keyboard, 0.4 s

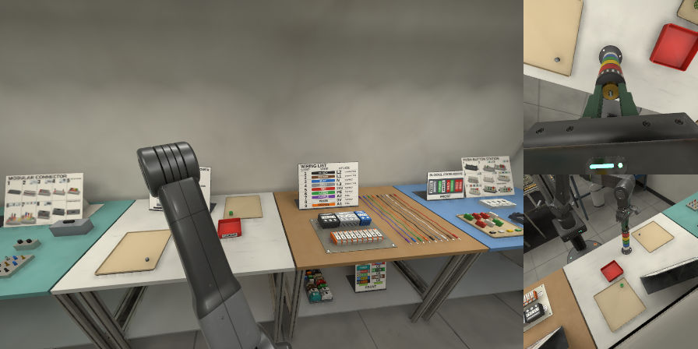R -366 471 648, 0 100 0, 87 0 49, 23. Camera 1528, 0 44 90, 100 0 0

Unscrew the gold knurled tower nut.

> z13
